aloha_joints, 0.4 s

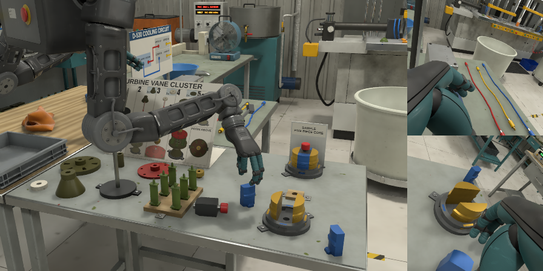R joints -15 2 9 112 -33 -101 92, 320 -419 91, 0 0 -100, -28 -96 0, 53, tips 15 13 124, 24 81 125, 6 80 125, -10 40 66. L joints -27 17 26 130 60 -56 30, 426 311 287, 33 -72 -61, -91 -41 -1, 96, tips 15 12 123, 21 -106 124, 4 -106 125, -13 -107 122. Torso joints 517. Camera -445 -1099 580, 62 70 -34, 75 -67 -1
[-0.471, 0.300, 0.451, 2.268, 1.041, -0.969, 0.516, 1.00, 0.015, 0.012, 0.123, 0.021, -0.106, 0.124, 0.004, -0.106, 0.125, -0.013, -0.107, 0.122, -0.257, 0.036, 0.161, 1.956, -0.573, -1.770, 1.601, 0.55, 0.015, 0.013, 0.124, 0.024, 0.081, 0.125, 0.006, 0.080, 0.125, -0.010, 0.040, 0.066, 0.517]

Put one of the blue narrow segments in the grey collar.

[-0.471, 0.300, 0.451, 2.268, 1.041, -0.969, 0.516, 1.00, 0.015, 0.012, 0.123, 0.021, -0.106, 0.124, 0.004, -0.106, 0.125, -0.013, -0.107, 0.122, -0.262, 0.070, 0.136, 1.921, -0.542, -1.760, 1.648, 0.45, 0.015, 0.018, 0.124, 0.024, 0.076, 0.125, 0.006, 0.075, 0.125, -0.010, 0.040, 0.066, 0.517]
